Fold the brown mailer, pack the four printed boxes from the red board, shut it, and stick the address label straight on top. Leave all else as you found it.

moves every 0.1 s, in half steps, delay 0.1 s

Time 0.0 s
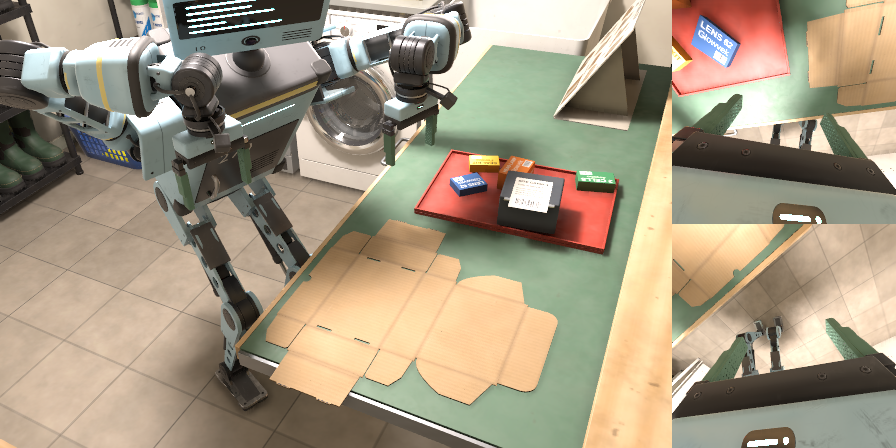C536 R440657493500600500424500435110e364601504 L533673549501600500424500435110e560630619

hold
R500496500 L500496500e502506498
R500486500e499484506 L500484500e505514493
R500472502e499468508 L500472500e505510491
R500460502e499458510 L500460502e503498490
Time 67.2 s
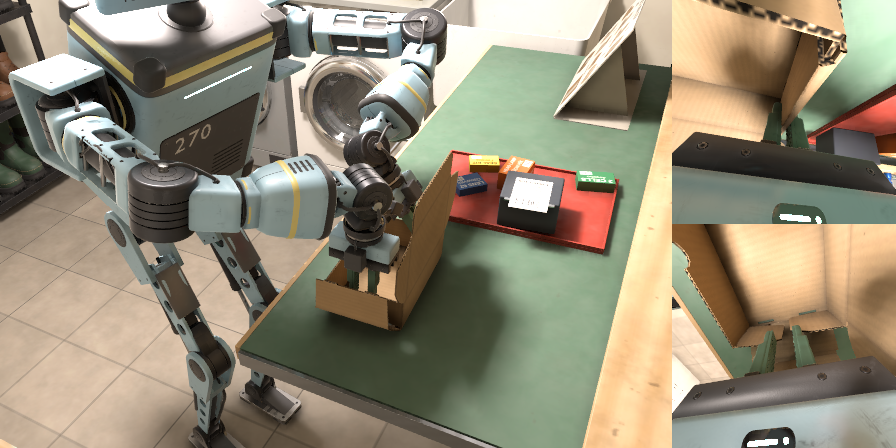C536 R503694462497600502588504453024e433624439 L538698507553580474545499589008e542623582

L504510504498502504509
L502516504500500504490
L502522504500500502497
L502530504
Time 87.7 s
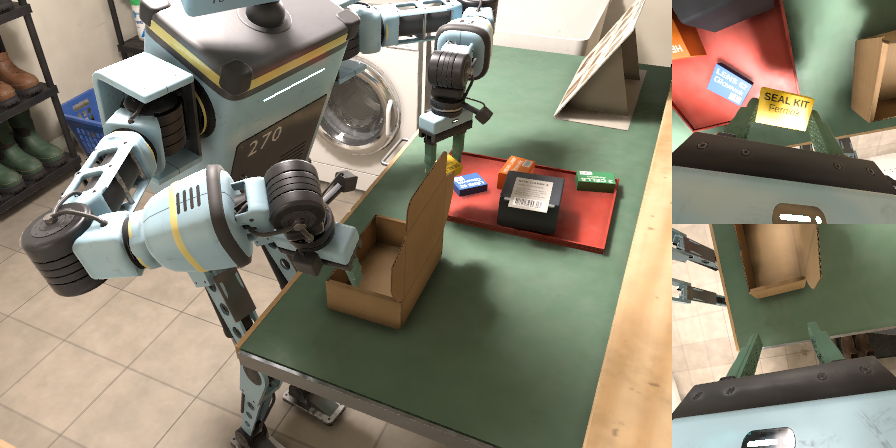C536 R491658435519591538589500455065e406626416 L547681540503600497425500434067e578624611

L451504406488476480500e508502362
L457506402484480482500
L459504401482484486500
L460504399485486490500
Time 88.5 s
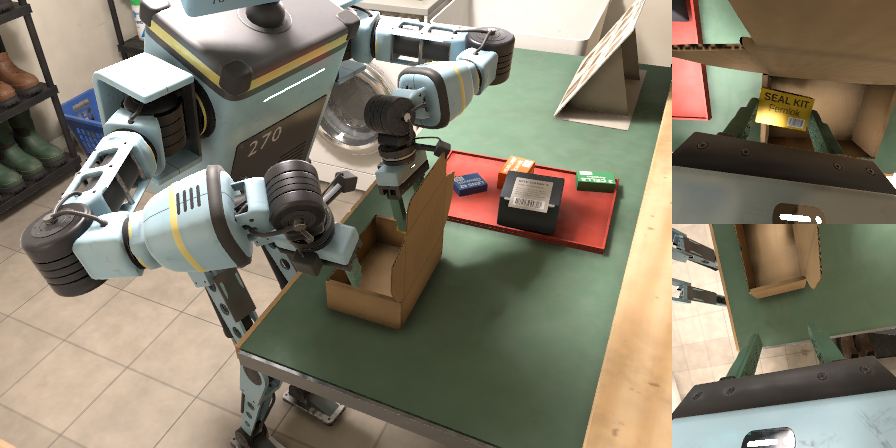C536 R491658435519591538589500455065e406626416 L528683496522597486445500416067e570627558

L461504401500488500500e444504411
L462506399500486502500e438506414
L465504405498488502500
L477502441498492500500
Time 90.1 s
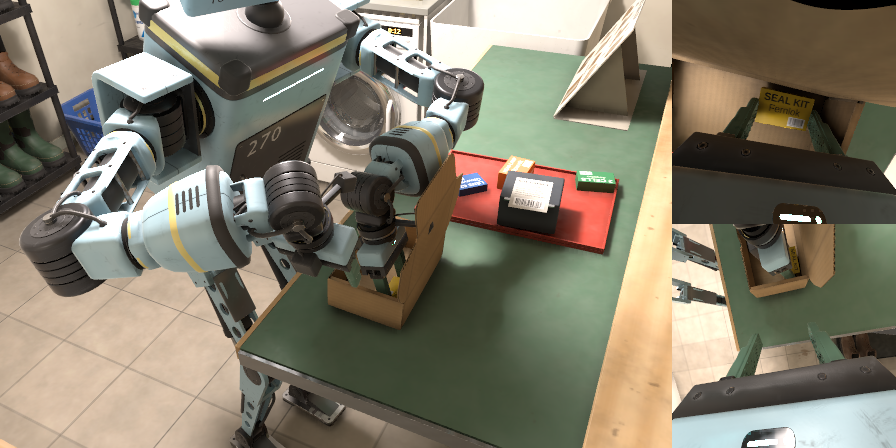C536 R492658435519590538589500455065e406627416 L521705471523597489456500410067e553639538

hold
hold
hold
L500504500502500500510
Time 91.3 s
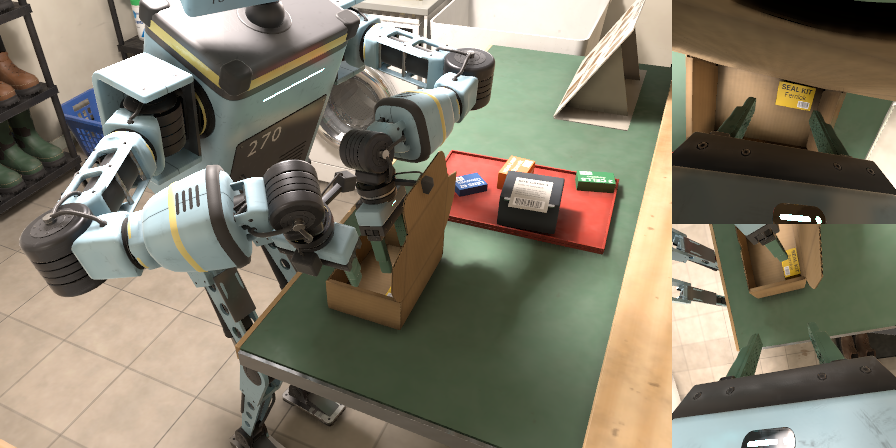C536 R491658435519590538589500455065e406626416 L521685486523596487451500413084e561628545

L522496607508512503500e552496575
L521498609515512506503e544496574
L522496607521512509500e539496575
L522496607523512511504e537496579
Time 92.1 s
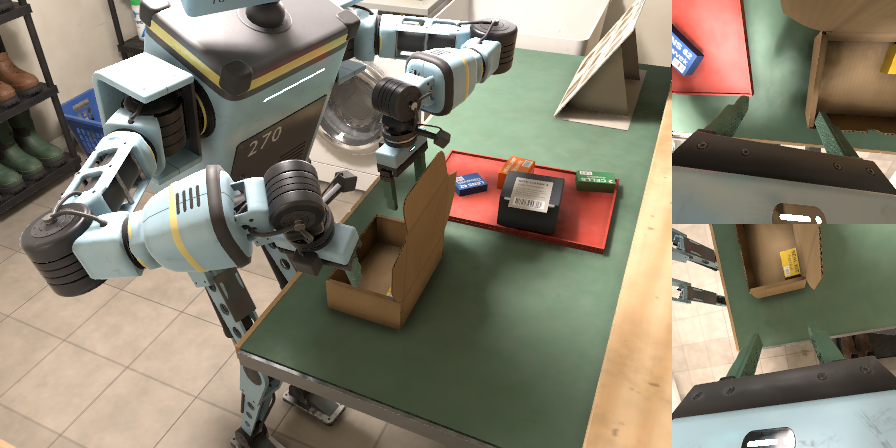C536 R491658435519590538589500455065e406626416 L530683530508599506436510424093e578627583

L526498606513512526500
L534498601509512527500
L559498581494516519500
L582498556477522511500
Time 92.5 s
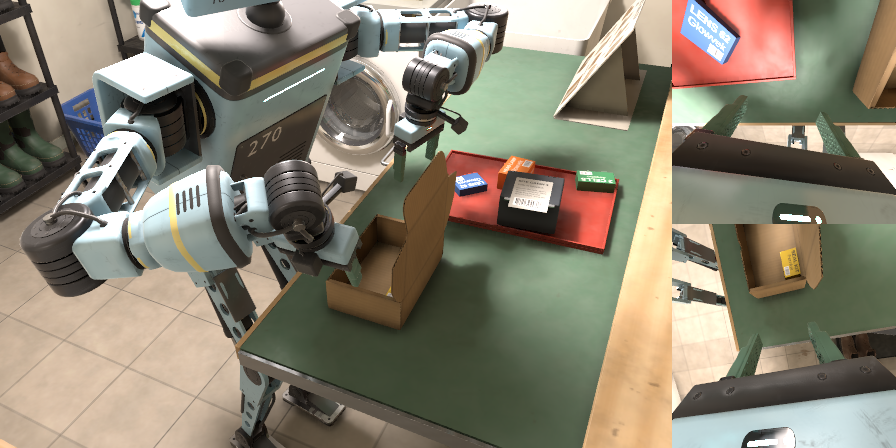C536 R491658435519590538589500455065e406626416 L541682553491599507425498433096e577628615

L597500532471524503500e456486634
L605500512472526495500
L610500503475528489500
L611502501478528485500
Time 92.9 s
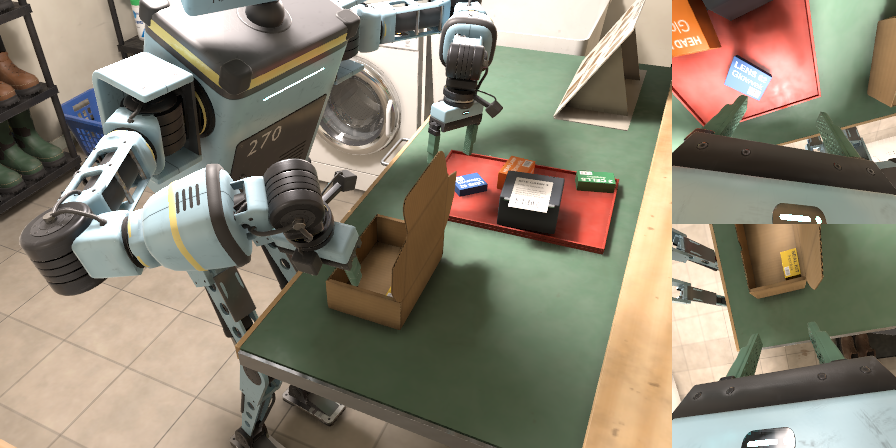C536 R491658435519590538589500455065e406626416 L564682556494599489413489451096e568626638

L608502503480530484500
L608500503482530482500
L610500503486530480500
L606502503488530480500
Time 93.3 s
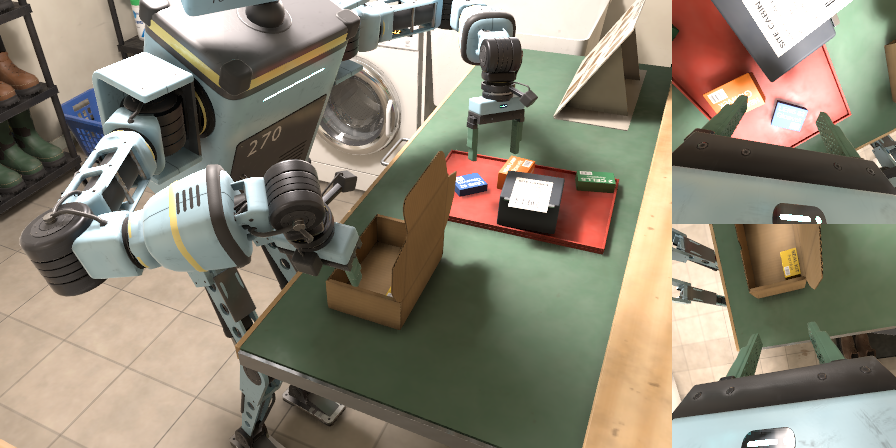C536 R491658435519590538589500455065e406626416 L588682557503597477404497473096e565626643

L609502501493530489500
L611500501496530496500
L609500501498530498500e525498459
L606500503500530498500
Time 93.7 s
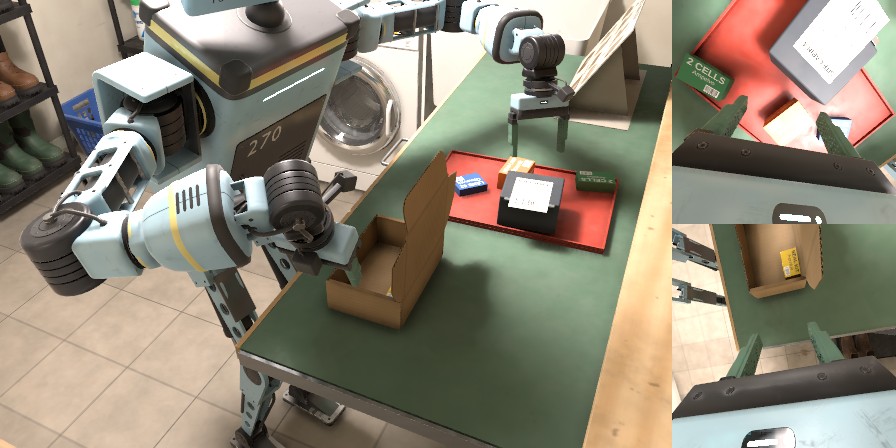C536 R491658435519591538589500455065e406626416 L613682558501597474400500496096e569626637

L606498503500530498500
L603500500500528500500
L591502501500524500500
L579502499500522498500
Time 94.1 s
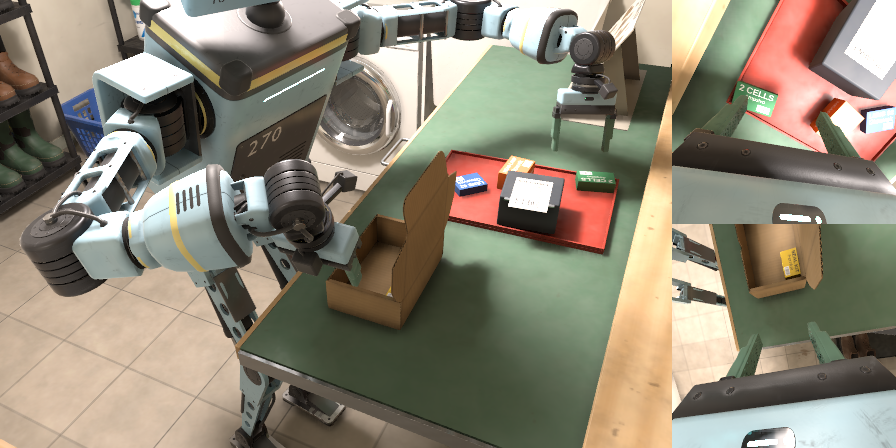C536 R491658435519591538589500455065e406626416 L634682559495597474401499516096e575628622

L568502500500520498500
L540500499500512498500
L514500498
hold
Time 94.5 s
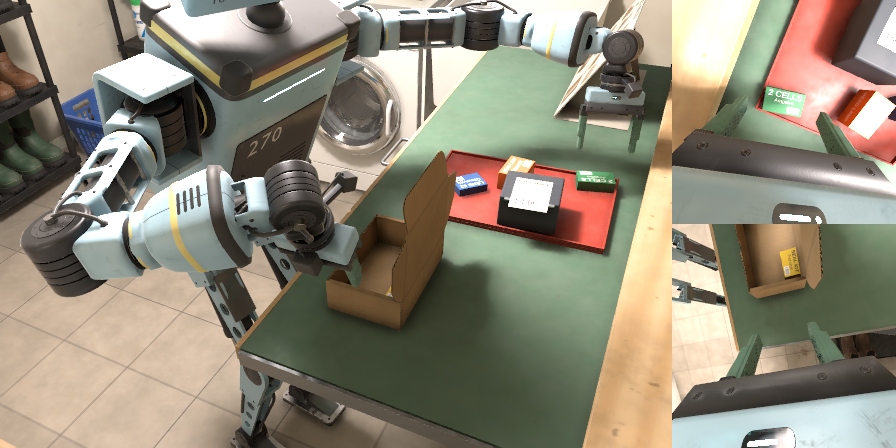C536 R491658435519590538589500455065e406626416 L641682559494597475403500523096e578628611

hold
hold
hold
L496534502
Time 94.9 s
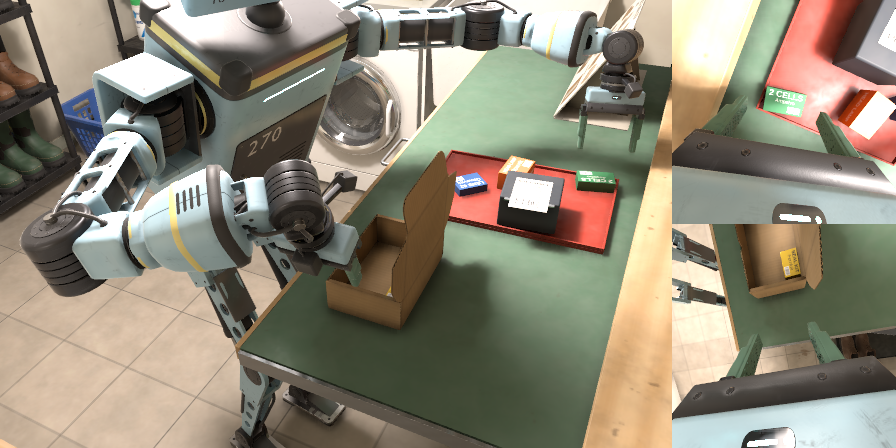C536 R491658435519590538589500455065e406626416 L641683559495597475403501523096e578628611

L491570505
L493584505
L496578504e498526496
L498558502
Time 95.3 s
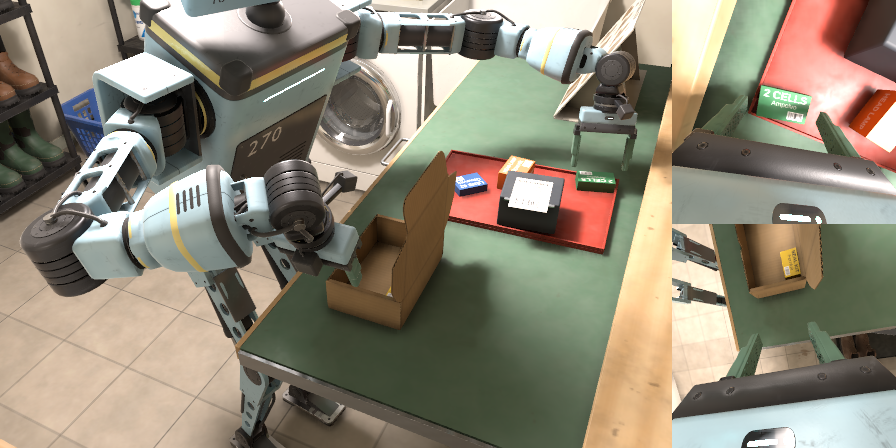C536 R491658435519590538589500455065e406626416 L640700560494597475403500523096e577635612

L498538500
L500518500
hold
hold
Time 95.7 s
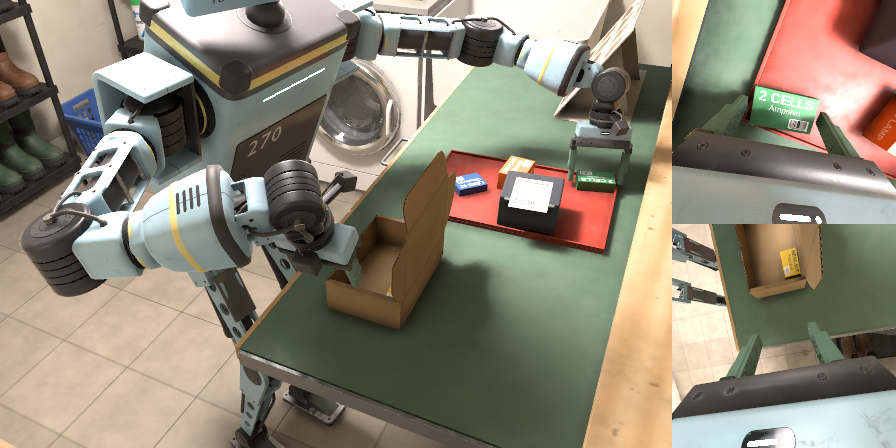C536 R491658435519590538589500455065e406626416 L640704560494597475403500523096e577637611

L500500500500500500472
hold
hold
hold
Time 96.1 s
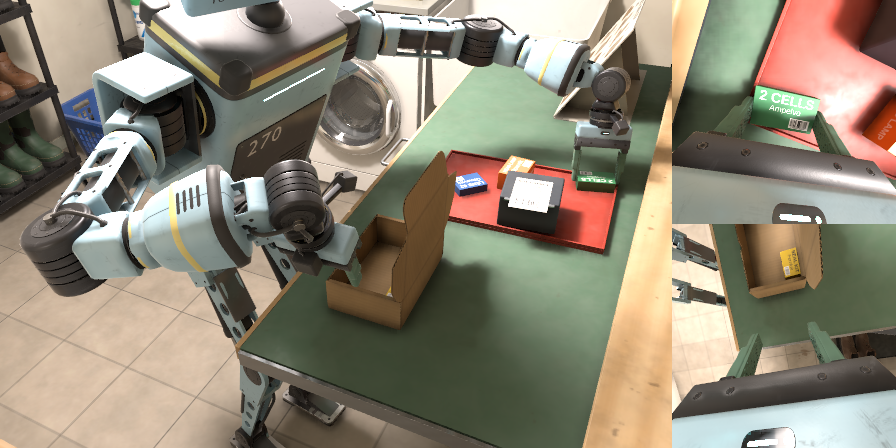C536 R491658435519590538589500455065e406626416 L640704560494597475403500523080e577637611

hold
hold
L500466500
L498432500
L496410498
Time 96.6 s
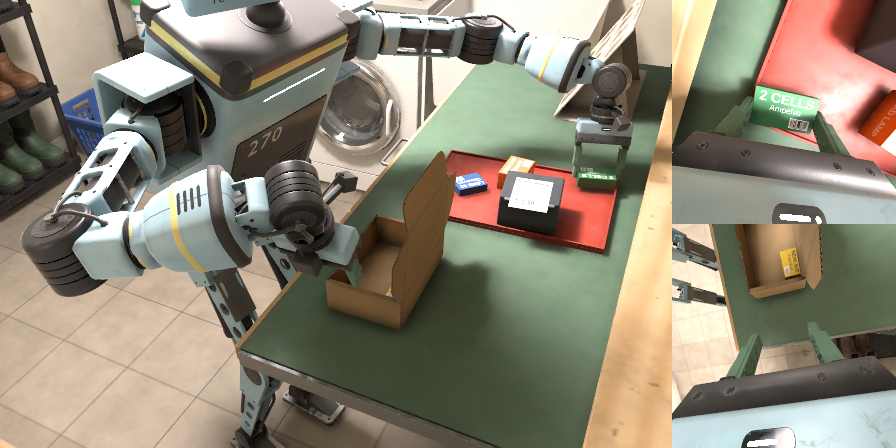C536 R491658435519590538589500455065e406626416 L640694560495597475403500523079e577634613

L488406497500498500500
L463422492500488500500e493464545
L433448486500480502500
L413476484500476502500
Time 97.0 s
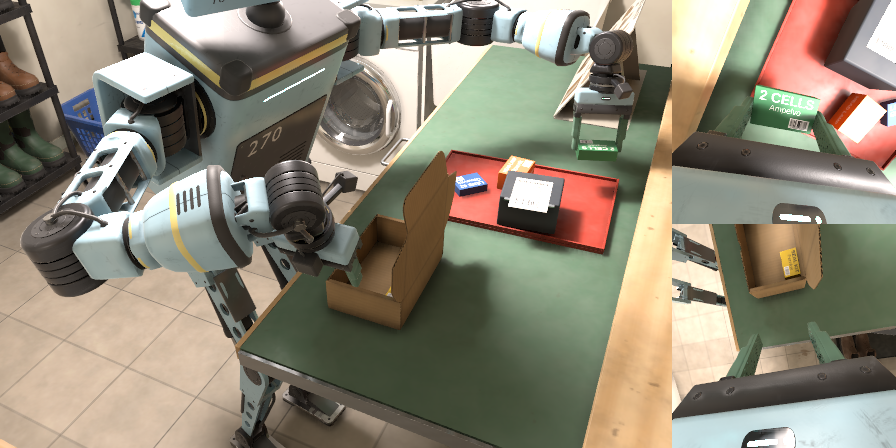C536 R491658435519590538589500455065e406626416 L632680558497597475401501515079e575627622

L404492481500472502500
L400502478500470502500
L400504478500470502500
L398502478500470502500
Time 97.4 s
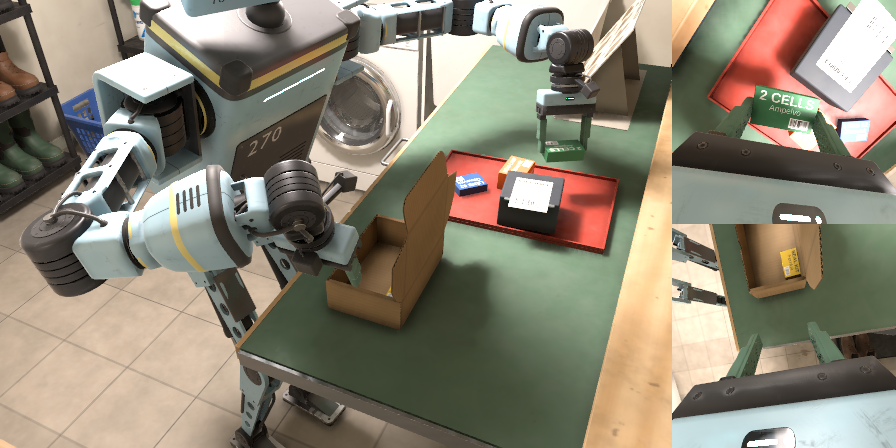C536 R491658435519590538589500455065e406626416 L608680553503597475401501490079e570626634

L398502478500470502500
L398504478500470502500
L400504480502470502500e497496506
L402502480502470500500e502496496
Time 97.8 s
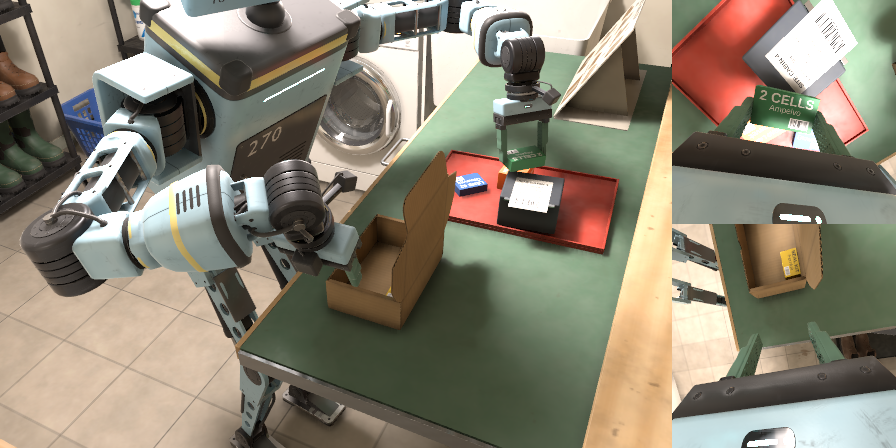C536 R491658435519590538589500455065e406626416 L588680549508597476405500470079e569626637

L402502478500470500500e508500485
L402502480504468504500e516504468
L400502480509468509500e526502453
L402502478513470512500
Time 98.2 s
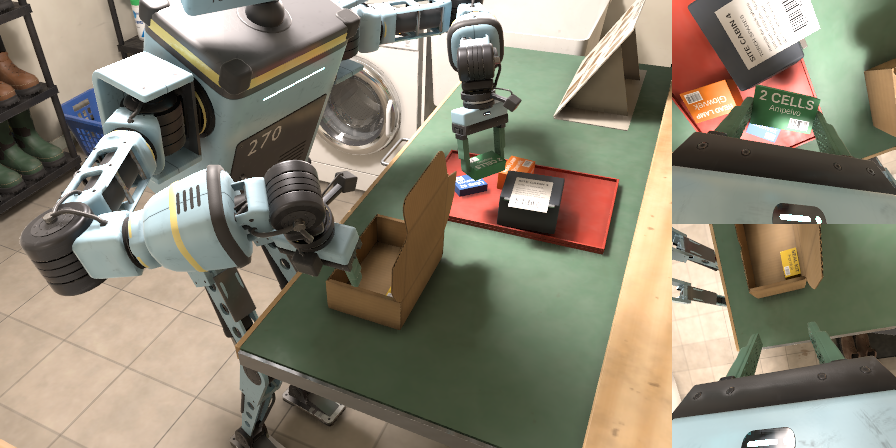C536 R491658435519590538589500455065e406626416 L563681544510598482416499446079e572626631

L402502476516470514500
L409500465517470508500
L415504450514472502500
L432504432503474494500e514504367
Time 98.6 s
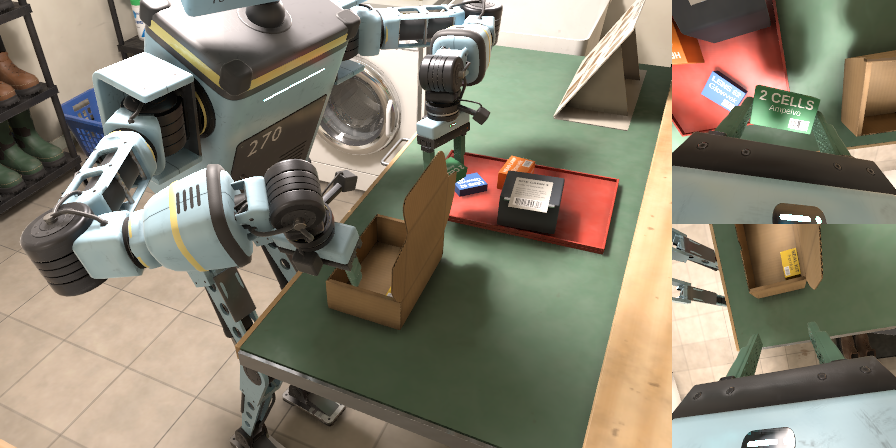C536 R491658436519591538589500455065e406626416 L546681536508599494428502431079e579628607

L448506415491476487500e503502371
L461506407484478484500
L467506403482478486500
L469504402487478492500
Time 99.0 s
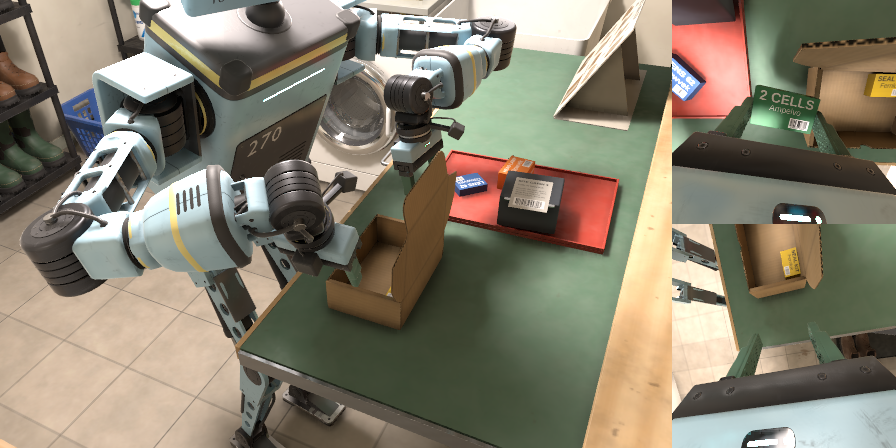C536 R491658435519591538589500455065e406626416 L537683516520597487442502419079e577630580

L469506404494480497500
L467506401498480500500e462504399
L469504406500482500500e459500407
L481502439500488500500e472500444
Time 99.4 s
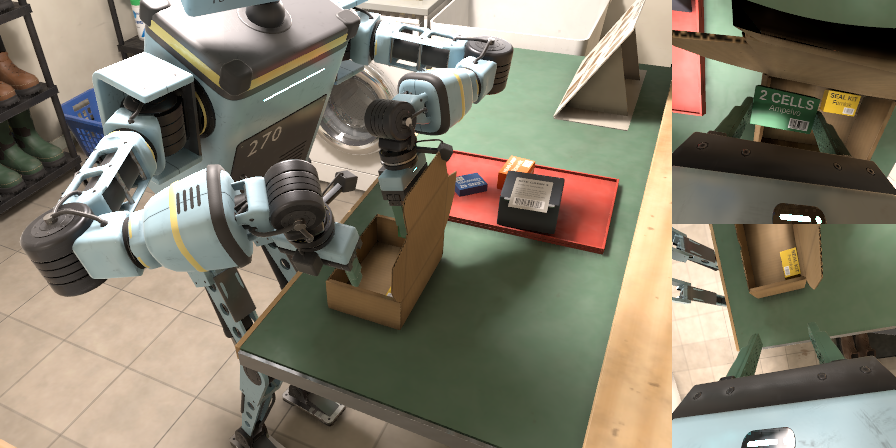C536 R491658435519590538589500455065e406626416 L529684493523597489456501410079e569631557

L494500479
hold
hold
hold
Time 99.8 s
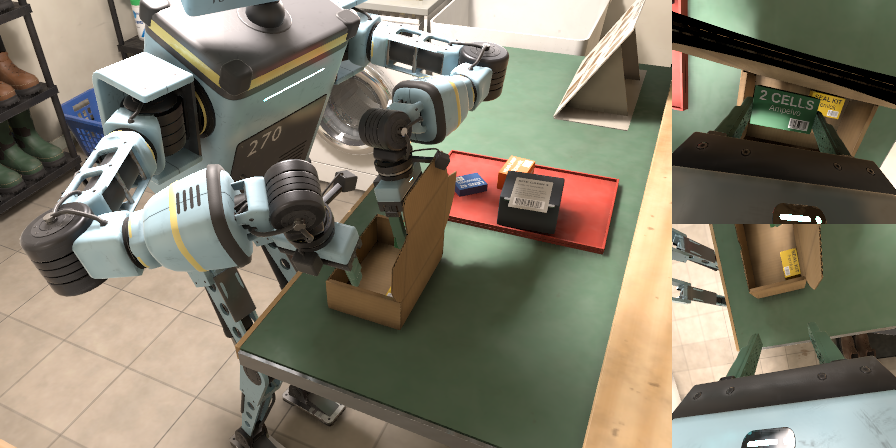C536 R491658436519590538589500455065e406626416 L529684493523597489456500410079e568631555

hold
L500540500
L502578500
L502584498
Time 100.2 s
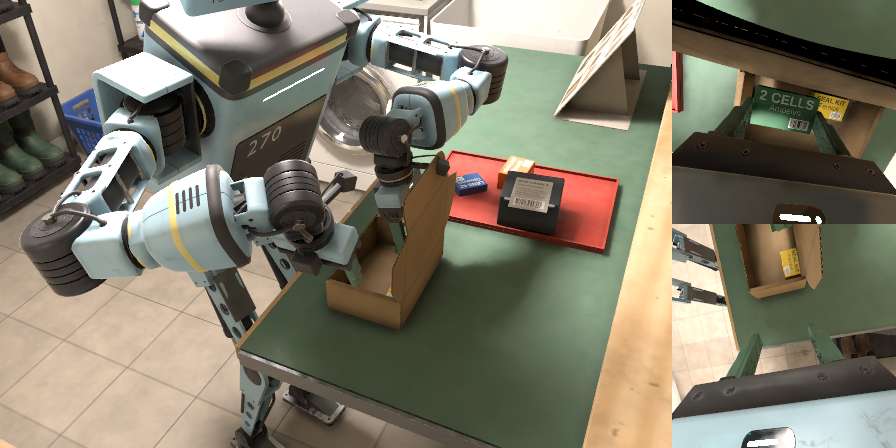C536 R491658435519590538589500455065e406626416 L529695492523597489456501410079e567637555

L502566498498500500500
L502548498e498520504
L504530498
L502514498
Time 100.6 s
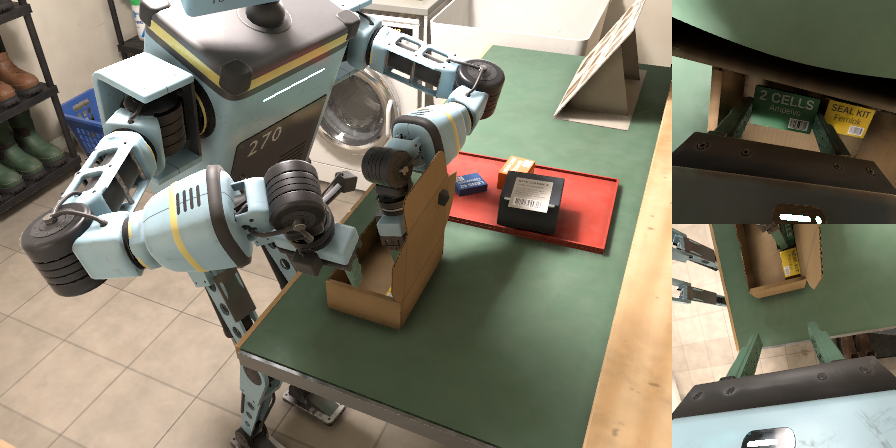C536 R491658435519590538589500455065e406626416 L530704492524597489456500410079e566642556

hold
hold
L502502502502500500510
L502502502502500500508
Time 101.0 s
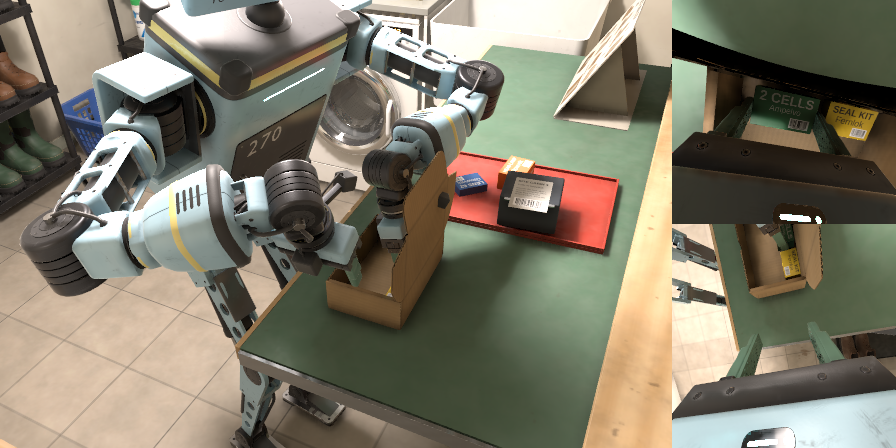C536 R491658435519590538589500455065e406626416 L530705492523597489456500410089e566642556

hold
hold
L498492500
L496454500
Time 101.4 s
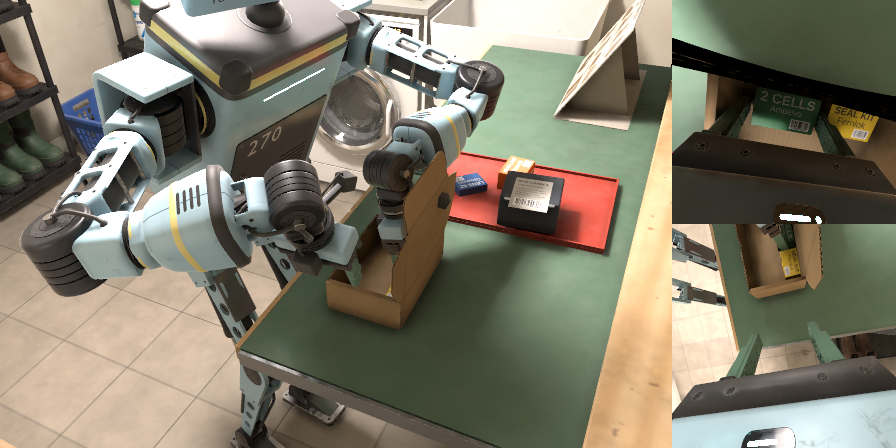C536 R491658435519590538589500455065e406626416 L530705492523597489456500410087e566642556

L495414505
L497408528500502500500e518448514
L500426554502506500500
L508458582506508503500
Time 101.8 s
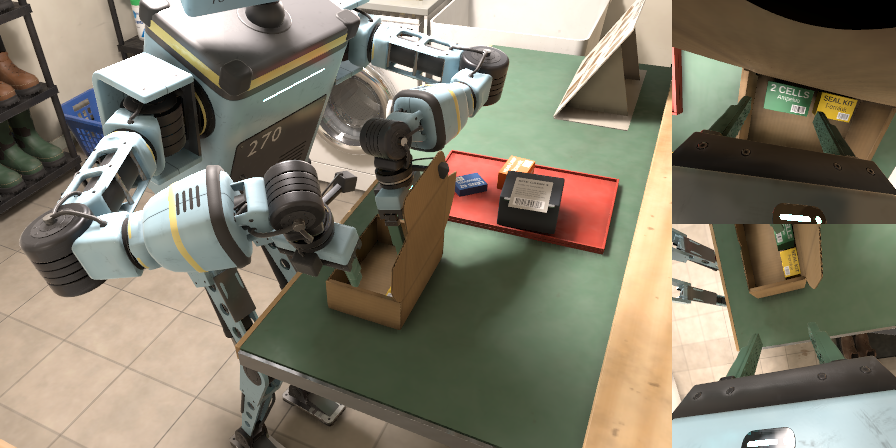C536 R491658435519590538589500455065e406626416 L529687498523597488454500411087e570633559

L516482601511510505500
L519492609515512508500
L519494609519512512500e527488592
L517494609520512514500
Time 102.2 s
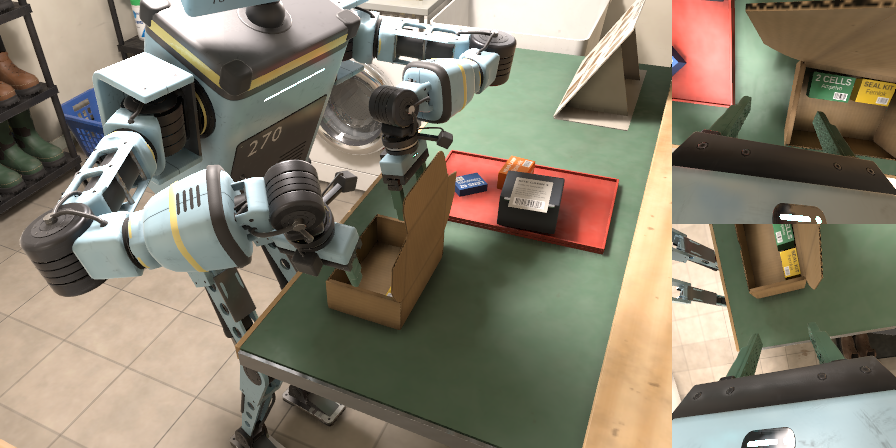C536 R491658435519590538589500455065e406626416 L533683524515599498446507416087e577631578

L520494607518512516500
L526494606516514522500
L534496601511520525500
L554498587497528524500
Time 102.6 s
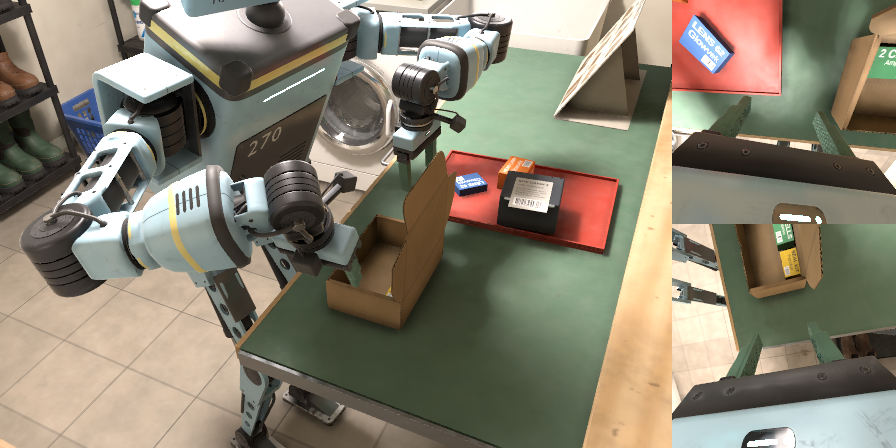C536 R491658435519590538589500455065e406626416 L539682544502600506436506423087e579630605

L572500573486538518500
L584500560473546503500
L591502549465550488500
L595500545467554476500
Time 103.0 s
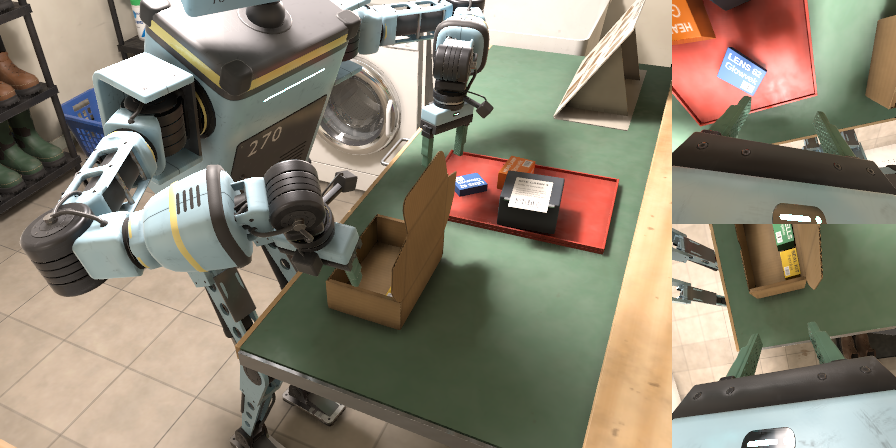C536 R491658436519590538589500455065e406626416 L559682559499599485412492454087e567627640

L590500543473552471500
L553500526484532480500
L519500508495510491500
hold
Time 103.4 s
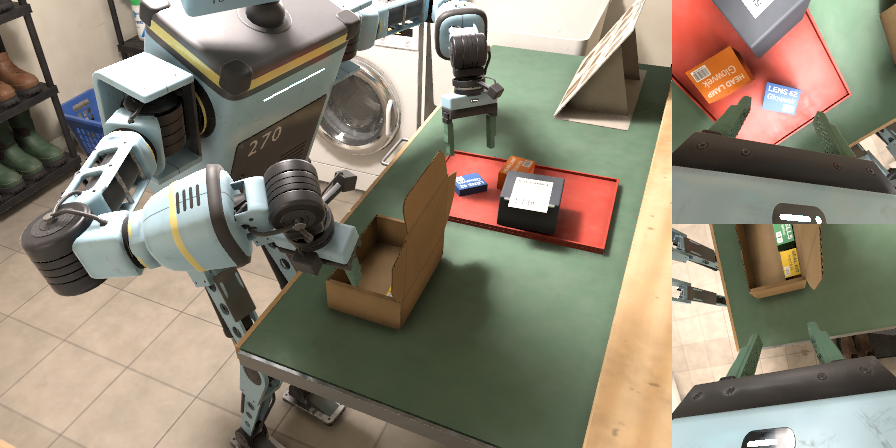C536 R491658436519590538589500455065e406626416 L569682564507597475404500472087e557625654

hold
hold
hold
L498536500500502500500
L498570500
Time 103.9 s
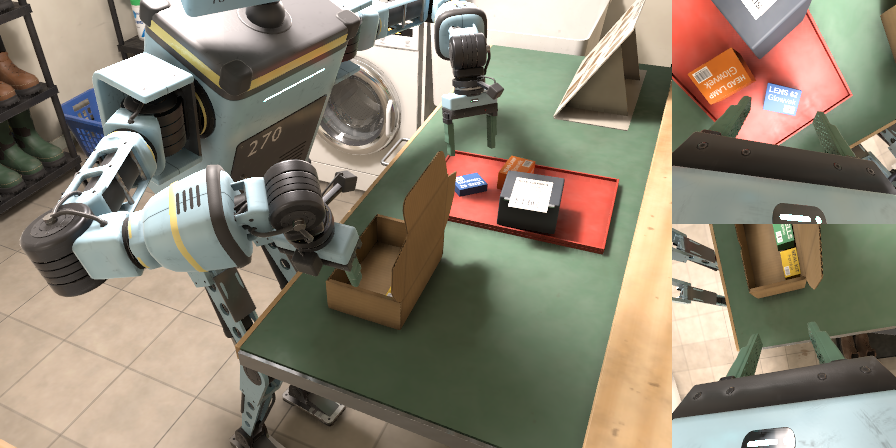C536 R491658435519590538589500455065e406626416 L569685564507597475404500473087e557625653

L500582500
L500576500
L500558502
L500538502
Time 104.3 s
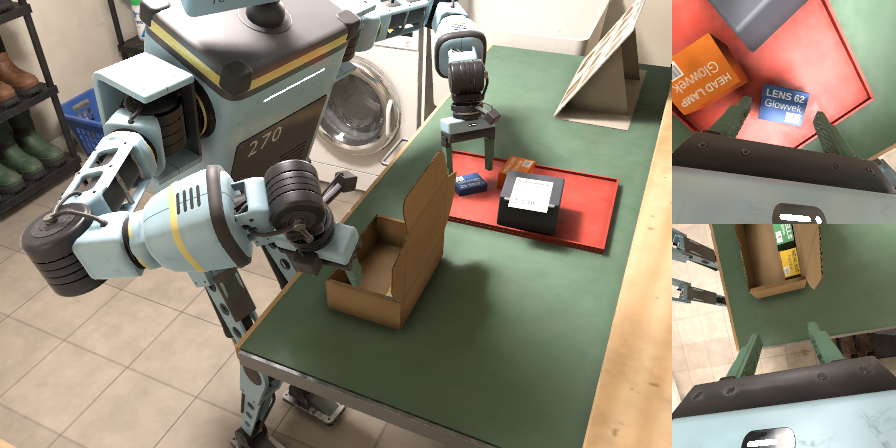C536 R491658435519590538589500455065e406626416 L569701564507597475404500473087e559629651

L500518500
hold
hold
L500500500500500500471
hold
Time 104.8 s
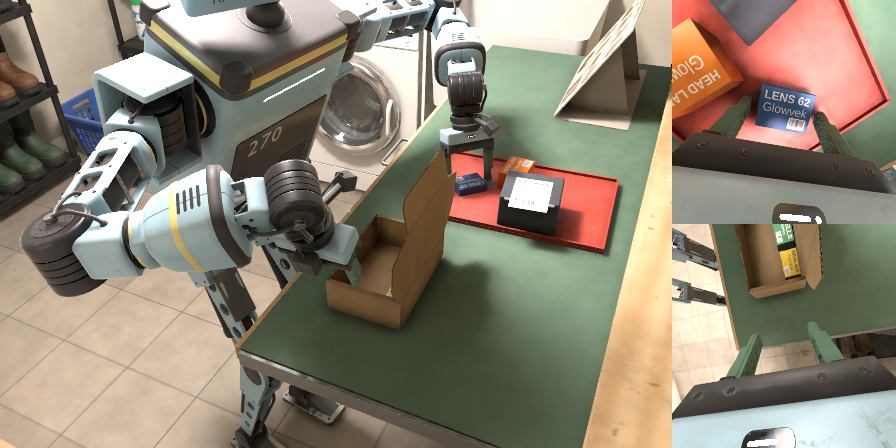C536 R491658435519590538589500455065e406626416 L569704564507597475404500473087e559629651

hold
hold
hold
hold
L500466500
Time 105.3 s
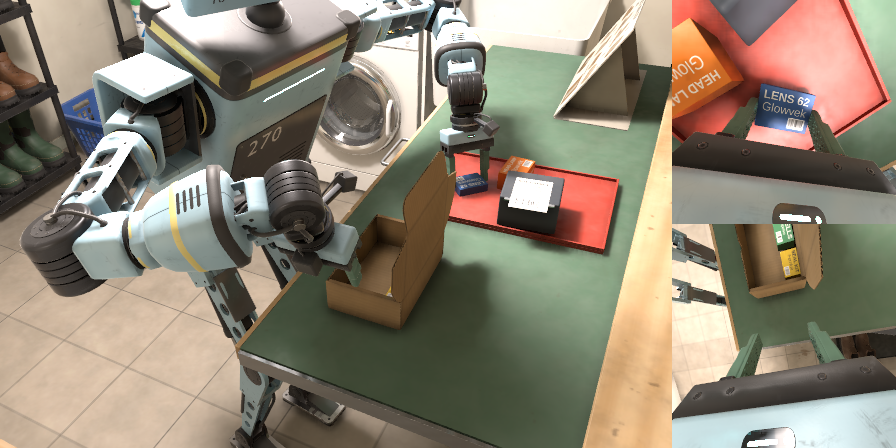C536 R491658435519590538589500455065e406626416 L569704564507597475404500473069e559629651

L498430498
L496408496500498500500
L489404491502492502500
L468426468512476514500e542490453
